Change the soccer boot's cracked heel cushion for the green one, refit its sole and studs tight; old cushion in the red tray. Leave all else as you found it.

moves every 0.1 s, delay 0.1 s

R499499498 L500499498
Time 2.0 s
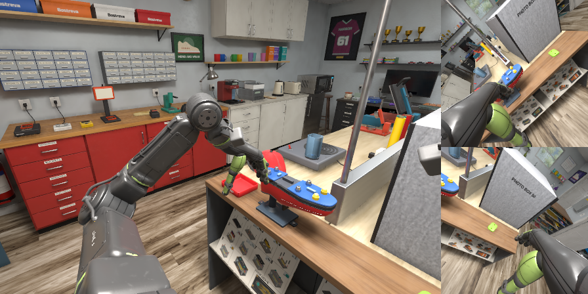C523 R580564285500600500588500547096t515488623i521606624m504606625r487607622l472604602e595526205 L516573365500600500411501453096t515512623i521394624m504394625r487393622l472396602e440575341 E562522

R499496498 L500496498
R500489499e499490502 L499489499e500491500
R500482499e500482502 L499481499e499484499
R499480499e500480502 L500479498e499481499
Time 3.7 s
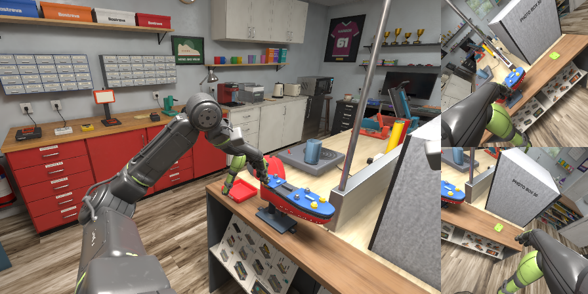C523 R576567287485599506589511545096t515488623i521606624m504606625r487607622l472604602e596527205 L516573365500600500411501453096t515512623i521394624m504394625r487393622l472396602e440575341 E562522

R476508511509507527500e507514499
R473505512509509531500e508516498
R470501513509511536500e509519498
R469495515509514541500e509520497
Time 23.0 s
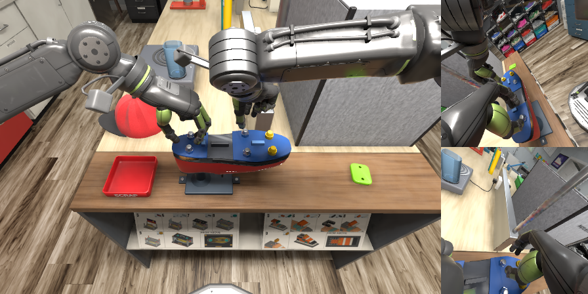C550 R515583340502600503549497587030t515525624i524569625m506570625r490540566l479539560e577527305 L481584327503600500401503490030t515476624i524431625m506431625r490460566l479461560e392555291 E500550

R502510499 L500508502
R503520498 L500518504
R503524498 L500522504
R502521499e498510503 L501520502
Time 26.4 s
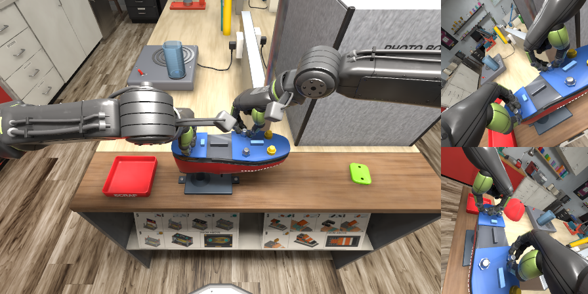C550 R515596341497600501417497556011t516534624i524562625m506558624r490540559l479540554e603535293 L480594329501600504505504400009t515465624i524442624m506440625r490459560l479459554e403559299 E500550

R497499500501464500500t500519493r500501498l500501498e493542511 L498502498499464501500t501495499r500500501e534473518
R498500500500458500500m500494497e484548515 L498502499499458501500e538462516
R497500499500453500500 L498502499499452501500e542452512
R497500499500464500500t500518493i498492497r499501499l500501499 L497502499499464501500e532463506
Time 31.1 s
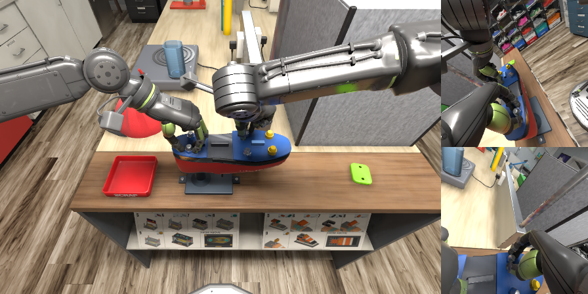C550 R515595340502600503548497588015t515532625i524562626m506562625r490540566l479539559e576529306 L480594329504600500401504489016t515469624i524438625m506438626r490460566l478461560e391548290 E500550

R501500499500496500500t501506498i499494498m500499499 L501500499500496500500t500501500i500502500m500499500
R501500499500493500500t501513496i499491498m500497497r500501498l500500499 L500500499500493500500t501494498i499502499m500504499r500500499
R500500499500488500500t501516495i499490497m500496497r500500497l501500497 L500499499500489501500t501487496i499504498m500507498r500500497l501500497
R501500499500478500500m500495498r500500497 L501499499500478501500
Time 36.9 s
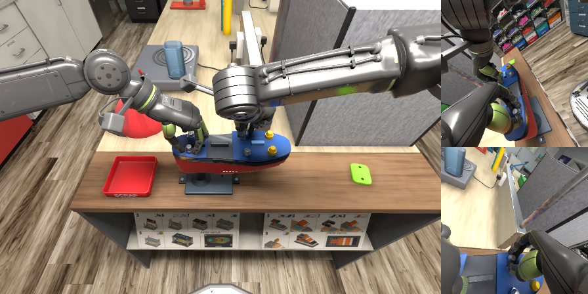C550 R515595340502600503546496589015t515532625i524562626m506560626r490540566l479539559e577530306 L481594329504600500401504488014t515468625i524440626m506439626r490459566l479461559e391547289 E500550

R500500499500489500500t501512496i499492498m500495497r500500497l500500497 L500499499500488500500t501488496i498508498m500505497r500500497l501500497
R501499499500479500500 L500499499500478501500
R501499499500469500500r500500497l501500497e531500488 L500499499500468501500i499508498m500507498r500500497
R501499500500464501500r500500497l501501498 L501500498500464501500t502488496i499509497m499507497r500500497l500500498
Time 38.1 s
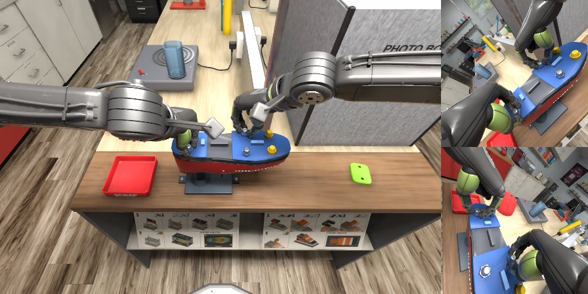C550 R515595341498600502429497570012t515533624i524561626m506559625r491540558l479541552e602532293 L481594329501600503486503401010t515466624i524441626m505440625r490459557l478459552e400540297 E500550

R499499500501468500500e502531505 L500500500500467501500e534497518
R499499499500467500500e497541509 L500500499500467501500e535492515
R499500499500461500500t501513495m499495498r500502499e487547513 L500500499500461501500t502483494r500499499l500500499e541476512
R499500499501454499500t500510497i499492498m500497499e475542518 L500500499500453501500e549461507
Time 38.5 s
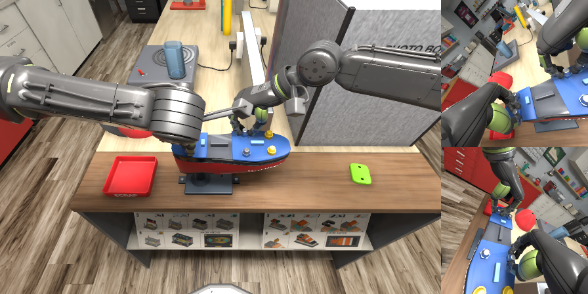C550 R515596341496600500404497529012t515534624i524561626m506559624r490541557l478542551e603544295 L481594329499600503535504407010t515467624i524442626m505441625r490458557l478458551e415538304 E500550

R499500498501461500500t500511497 L499500499500461501500e541465502
R499500498500480500500t500512496i499491497m500496498 L499500499500480500500
Rt501514495i498490496m500494497
Rt502515495
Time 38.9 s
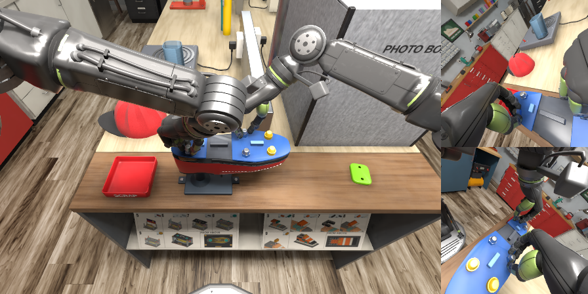C550 R515596341496600499402496479012t514534624i524561626m506560625r490543556l478542551e595555300 L481594329497600502577504436010t515467624i524442626m505440625r490457556l478458551e430526306 E500550

hold
Rt501508498i499496499m500497499 Lt501492498i499505499m500503499
R500499499500501500500t501500500i500500501m499500500 L499500499500501500500t499500500i500501500m500501500e501494498
R500499499500505500500t500498500i500502500m500502500 L499499499500505500500t500502500i500498500m500498500e500489496
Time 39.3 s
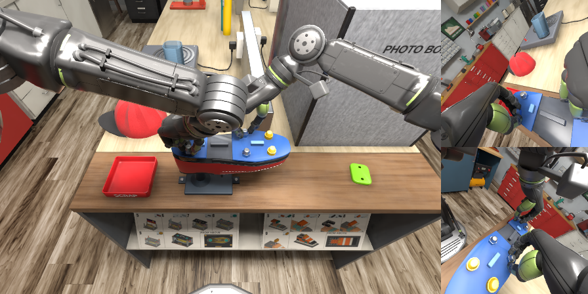C550 R515596341496600499402496478012t514534624i524561625m506560625r490543556l478542551e595555300 L481594329497600502577504437010t515467624i524442626m505440625r490457556l478458551e430526306 E500550

R500498499501510500500t500496500i500504500m500504500 L499498498500511500500t500504500i500496500m500496500e496487494
R500497499501520499500t500496500m500504500 L499497499500521499500t500505500i500491499m500493500r500501502l500501501
R500496499500533500500t500497500i500503500m500503500e520480488 L499497499499534499500m501494500r500503503l501503503
R499495499500541500500e520460485 L499497498500542499500t500502500i500496499m501497500r500502506l501502505e459504489
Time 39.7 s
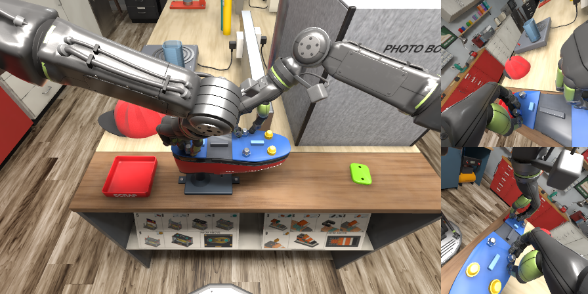C550 R515595341497600500400497495020t513530624i524565626m506564625r490543556l478542551e598554298 L481594329497600503565504424019t515471624i524437626m505436625r490458556l478459551e428521303 E500550

R499496498501541500500e512459488 L498497498500542499500r500501504
R499498497500537501500t501499500m500501500r500499502l501498503e505472492 L498499498500538499500i500501500m500501500r500500503
R499498498500535501500r500498506l500498505e499475496 L498498499500535499500r500500502l500499503
R500500498500535500500r500499504l500499504 L499500499500535499500r500500502
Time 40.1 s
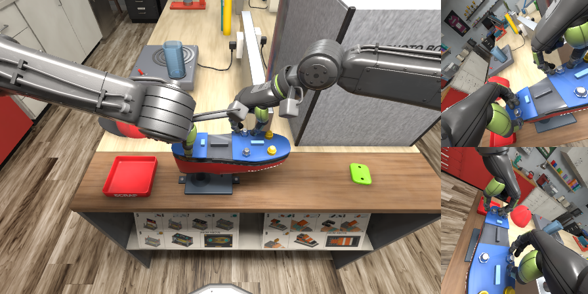C550 R515594341497600502411497545022t513529624i524566626m506565625r490543556l478542551e604539293 L481593329499600503517503402025t515473624i524433625m506433625r490460561l478461555e411522298 E500550

R499500498500537500500m500501500r500497504l500500502 L499500499500537499500r500500502l500500502
R499500499500538501500r500498503l500500502 L499500499500538499500r500500502l500500501
R499499499500537501500r500499503 L499500499500537499500r500500502e476506483
R499500499500534500500t501499501r500500502 L499500499500535499500r500500502l501500501
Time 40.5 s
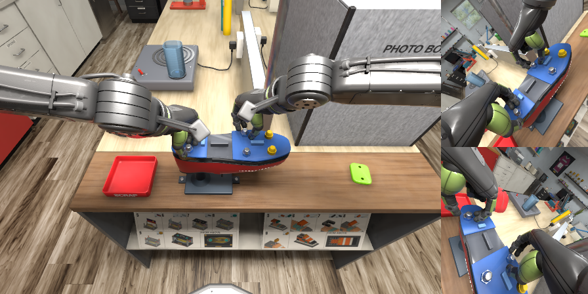C550 R515595341498600503452497588023t514528624i524566626m506566625r490539562l478540556e601533295 L481593329501600503458503409024t515473624i524433625m506434625r490460564l478460558e396527290 E500550

R499500499500532500500r500500502l501500502e475492514 L499500499501532499500
R499500498500531500500r500500502 L500500499501531499500
R500499498500531500500r500501501 L500499499501532500500l500501501
R500500498500531500500r500501501l500500501 L501499500501532500500e496526505
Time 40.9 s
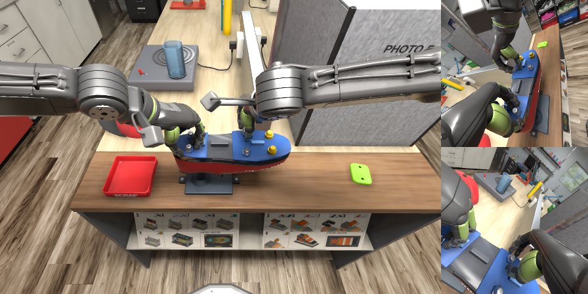C550 R515595340500600504499496600025t515527625i524566626m506566625r490539565l479540558e590531301 L480594329503600502420503440024t515473624i524433625m506434625r490460566l479460559e391529286 E500550

R500501499500531500500 L501500500500532499500e498540509
R499500499500529500500 L500501499500530499500e502539510
R499500498500519500500 L500500499500520500500e504527508
R500500498500508500500 L501499498500509500500
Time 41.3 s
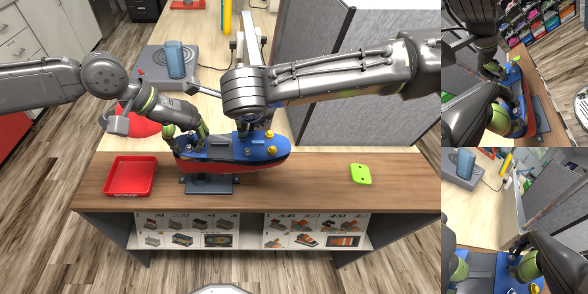C550 R515595340501600504543496590025t515527625i524566626m506566625r490540566l478540559e578530305 L480594329504600500402504482024t515473624i524433625m506434625r490460566l479461560e390542289 E500550

hold
Rt501500499 Lt500499500
hold
hold
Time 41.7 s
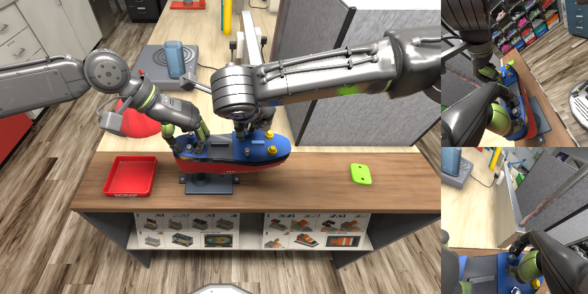C550 R515595340501600503550496587024t515527625i524566626m506566625r490540566l478540559e576531306 L480594329504600500401504490024t515473624i524433625m506434625r490460566l479461560e391545289 E500550

R501499499500499500500t500504500i499494499m500496500 Lt500495500i500504500m500504500
Rt500503501i499494500 L501499499501499500500
R502499499500498500500t500503501i500494500m500496501 Lt500495500i500505500m500504500
Rt500504500i500501500m500496500 L501499499500498500500t500496500i500505500m500504500
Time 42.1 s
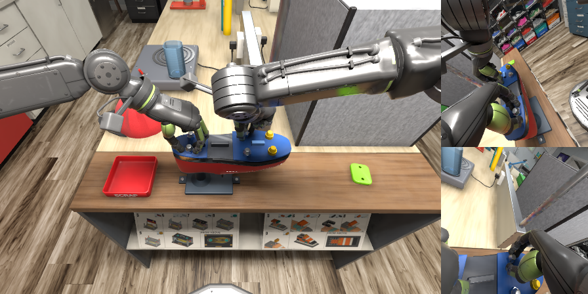C550 R515595340501600503548496587018t515529624i524563626m506563625r490540566l478540559e576531306 L480594329504600501401504490016t515468624i524437625m506437625r490460566l479461560e391545289 E500550

R501499499500498500500t499505500m500495500 L501499499500497501500t500496500i500505500m500499500
R500499499500496500500t499506500m500494500 L501499499500496501500t500499500i500501500m500501500
R501499499500493500500t500501499i500498499m500499499 L501499499500493500500t501493498i499502499m500504499r500500499l500500499
R501500499500488500500t501507498i499494499m500497498r500500499 L500499499500488500500t502487496i499505498m500506498r500500497l501500497
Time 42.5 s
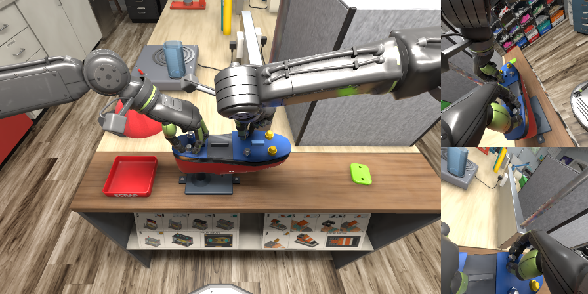C550 R515595340501600503544497590014t515533625i524564626m506560626r490540566l478540559e578531306 L481594329503600501401503484014t515468625i524439626m506438625r490460566l479461560e391544289 E500550

R501500500500479500500t501513495i499492498m500494496r500500497l500500497e519499493 L500499499500479500500t501489496i499504498m500504498
R501499500500470500500t500512496l501500497 L501499499500470500500t501489496i499505498m500505497r500500497l501499497
R501499500501465500500i499495498m500495498r500500497 L501499498500465501500r500500497l501500497e500491498
R501499500501463501500i499494498r500500497l501501498 L501499499500462501500r500500497l501500498e504505504
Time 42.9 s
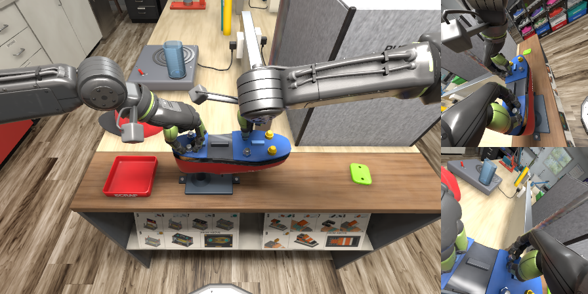C550 R516596340501600503510497599012t516533624i524562625m506559625r490540563l479540557e586531303 L480594329503600502413504451012t515466624i524439625m506438625r490460563l479461556e389541287 E500550

R501499500500462500500t501512496l500500498 L501499500500460500500t502488496i498507498m500507498r500500497l500500498
R500499500500461500500r500500497l500500498e527504484 L501499500500459500500t502486496r500500497l500500498
R500499500500462500500r500500497l500500498e519498486 L501499500500461500500t502485495i498508498l500500498
R500499500500464500500t500513496i499493498m500495498l500501498 L501499500501463500500m499507497r500499498l500499498
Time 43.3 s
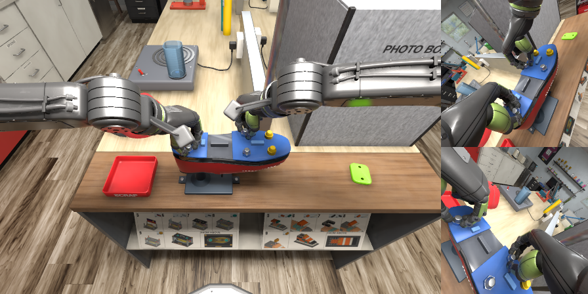C550 R516596341499600503455497589012t516534624i524562625m506558625r490540560l479540554e599533296 L481594329501600503454503411011t515466624i524440625m507439625r491460559l479461554e392542290 E500550

R500499500500466500500r500501497l500501498 L500499500500464501500t502484494
R500499500500466501500t500513496i499492498l500501498 L500499501500465501500
R499499500501466501500t501514496 L500499501500465501500r499499499l500499499
R499499500501467500500m500494498r499501499l500501499e500531506 L500499500500465501500
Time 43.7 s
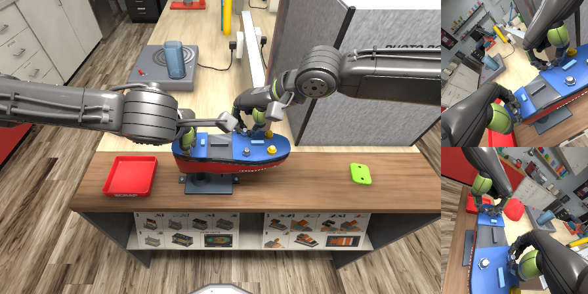C550 R515595341497600501417497556011t516534624i524562625m506558625r490541557l478541552e603534293 L481594329500600504505504400011t515467624i523440625m506440624r491459558l479460552e404540299 E500550

R499499499500466500500t501515495i498491497e496542509 L500500500499465501500e536486515
R499500499500460499500m500494497r500502499e486548514 L500500500499460500500i499506498m500505498r500499499l500499499e543469511
R499500499500453499500t501516495i498490497e473540519 L499500500500453501500e550457506
R499500498500462500500 L499499500500462501500e541467502
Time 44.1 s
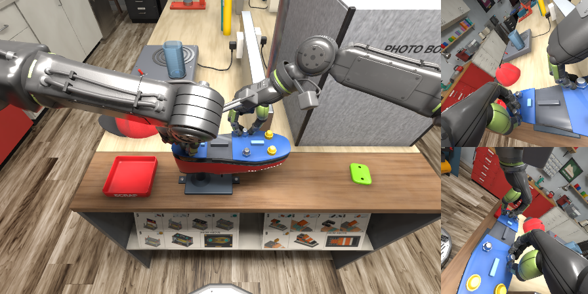C550 R515596342497600500400497504011t516535624i524562625m506558625r490542556l478542551e601550296 L481594329498600503558504419011t515466624i523441625m506440625r490458556l478458551e420534306 E500550

R499499497500482501500 L499499500500481501500
hold
hold
Rt502511497i499493498m500495498 L498499499499500499500t502488497i499504499m500504499r500499500e500495498
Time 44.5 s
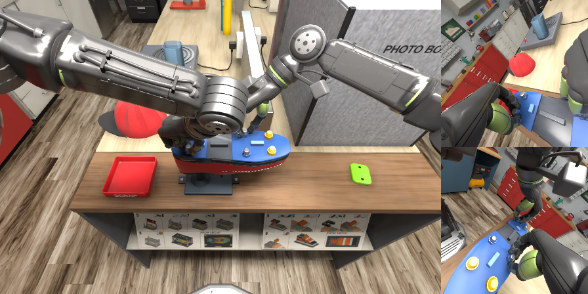C550 R515595341495600498402495479010t514535624i524562626m506558625r490543556l478542551e595556300 L481594329496600503577505436011t514467624i523441625m506440625r490458556l478458551e430526306 E500550

R500499498501502499500t501503499i500498499m500499499 L498499499499502499500t500497499i500501499m500501499e500490496
R500498497501507499500t500499500i500502500m500501500 L498498499499507500500t500501500i500499500m500499500r500501500e498488495
R500497498500515499500t500497500i500504500m500503500 L499497499499514500500t500503500i500497500m500496500r500501500
R500497498500528499500t501495500i500506500m500505500e517488489 L499497499499527499500t500503500i500496500m500495500e478492492
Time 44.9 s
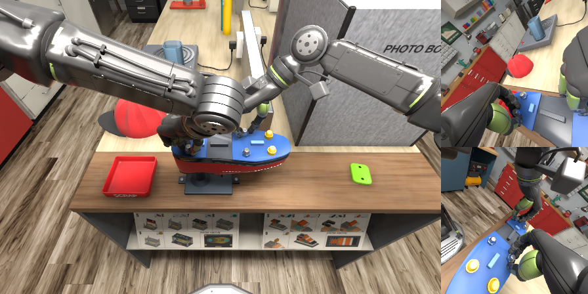C550 R515595341496600499402495483013t514533624i525563625m506560625r490543556l478542551e596555299 L481594329497600503574504432014t514469624i523440625m506439625r490458556l478458551e430522304 E500550

R500496498501539499500t501494500i499504500m500506500r500497503l500500503 L498497498499539499500m500497500
R500495498501542500500t501496500i499501500r500498506l501498505e518457485 L498497497500543499500i500497500l500500501e457506487
R499497498501538500500m500502500r500499505l501497505e510455489 L498499498500540499500t500501500i500498500m500499500r500501502l500501503
R500498499501535500500r500500503l500498504 L498499499500536499500i500498500r500501506
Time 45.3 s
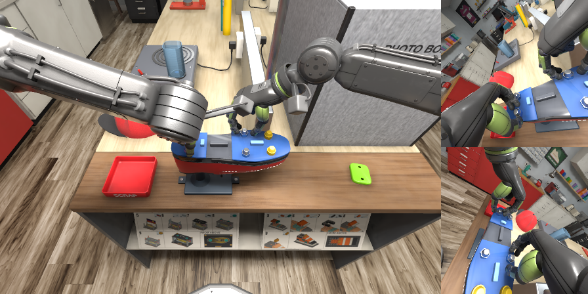C550 R515595341497600501405497533025t515527624i524568625m506566625r490540559l478541554e603545294 L481593329498600503531504405020t514471624i523436625m506435625r490458556l478458551e417521300 E500550

R499500499500535501500r500500502l500500503e496480499 L499499499500535499500t501501500r500500505l501502505
R500500498499537501500r500500502l500500502 L499500499500537499500r500500503l500501502
R499499498500538500500r500500502l500500502 L499501499500539499500r500500502l501502503
R499499498500539500500r500500502 L499501498500539499500r500500502l501501503e473507481
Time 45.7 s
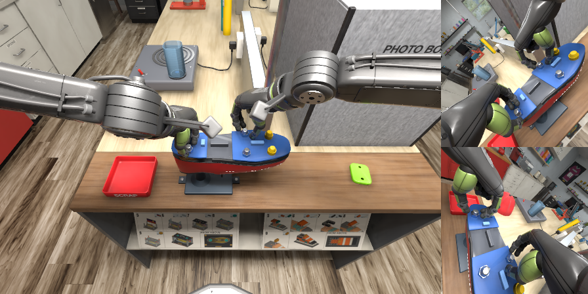C550 R516595341498600502441497580025t515527624i524567625m506566625r490541563l478539558e603535293 L481593329501600504470504405023t515472624i523434625m506434625r490459562l478460555e401525293 E500550

R499499499501536500500r500500502l501500501 L499500499500536500500r500500502
R499500498500533500500r500500502 L500499499500533500500r500500502
R499500498500531500500e474493514 L500500499500531499500r500500502l500500502
R500500499500531500500 L500500500500531499500
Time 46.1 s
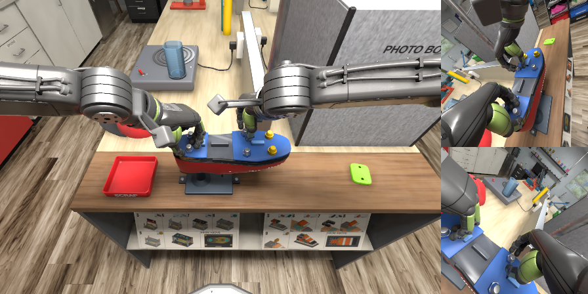C550 R516595341499600503483497598024t515527624i524567625m506566625r490540565l479539559e595533299 L481594329502600502430503429023t515472624i523434625m506434625r490459564l479461558e393527287 E500550

R500500499500531500500 L500499500501532499500r500500501e494522502
R499500498500531500500 L501499500501532499500e496536507
R499500498500531500500 L500500499500532500500e501543511
R500500498500523500500 L500500498500525500500
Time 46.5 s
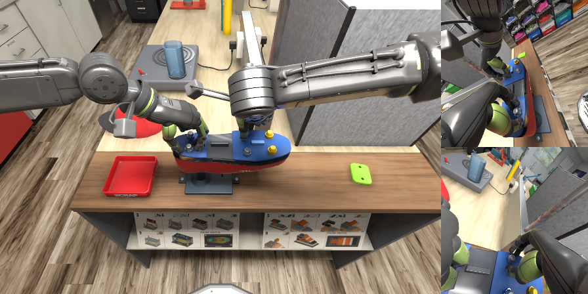C550 R515595340501600504529496596024t515527624i524567625m506566625r491540566l479539560e583531304 L481594329503600501406504467023t515472624i523434625m506434625r490459566l479461560e390536287 E500550

R501500499500512500500 L501500498500513499500e503518505
hold
R501499498
L501499499501500501500
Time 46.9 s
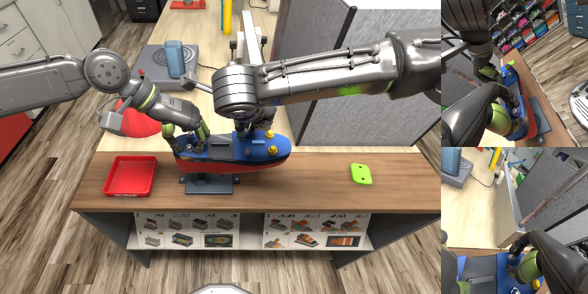C550 R515595340502600503549496587025t515527624i524567625m506566625r491540566l479539560e577531306 L481594329504600500401504490023t515472624i523434625m506434625r490459566l479461560e391545289 E500550

hold
hold
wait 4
Rt500505500i500495500m500495500 Lt500496500i500503500m501504500
R501499499500499500500 L501499498500499500500
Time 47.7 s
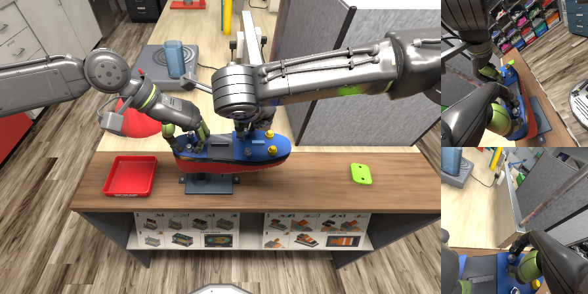C550 R515595340502600503549496587024t515527624i524567625m506566625r491540566l479539560e577531306 L481594329504600501401504490023t515472624i523434625m506434625r490459566l479461560e391545290 E500550

R500499499500498500500i500494500m500495500 Lt500496500i500503500
R500499499500498500500t500504500i500494500m500495500 L501499499500498500500t500496500i500504500m500499500
R500499499500498500500t500504500i500499500m500495500 L501499499500497500500t500496500
R500499499500496500500t500502499i499497499m500499499 L501499499500496500500t500501500i500504500
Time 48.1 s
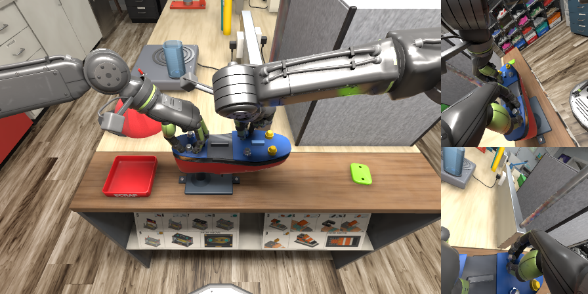C550 R515595340502600503547497588015t515532624i524562626m506561625r491540566l479539560e577531306 L481594329504600501401504488016t515468624i523438625m507437625r490459566l479461560e391545289 E500550

R500500498500493500500t501509497i499494498m500497498r500500498l500500498 L501499499500493500500t500497499i500501500m500501500
R501500499500488500500t502514495i498490497m499494497r500500497 L501499498500489500500t501490497i499503499m500505499r500500498l500499498
R501499499500479500500t501513496l500500497e520499493 L501499498500479500500t501486496i499504498m500506498r500500497l501500497
R501499500500470500500t501510497i499492497m500495498r499500497 L501499499500469501500t502492498i500502499m500502499l501500497
